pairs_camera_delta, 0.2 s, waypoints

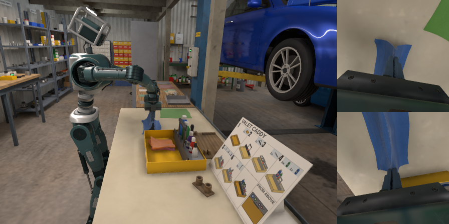R -107 52 1390, -4 95 31, 98 -2 18, 2. L -134 -11 1582, -5 95 30, 98 0 18, 2. Base. Camera 588, 4 -95 -31

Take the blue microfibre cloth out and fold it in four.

R: position x=+17 y=-41 z=-11 rotation rx=-0.1 ry=+0.5 rz=+0.0 grip=-2 | L: position x=+8 y=-42 z=-13 rotation rx=+0.2 ry=+0.6 rz=-0.1 grip=-2 | base forward=+0 left=+0 turn_left=+0.0
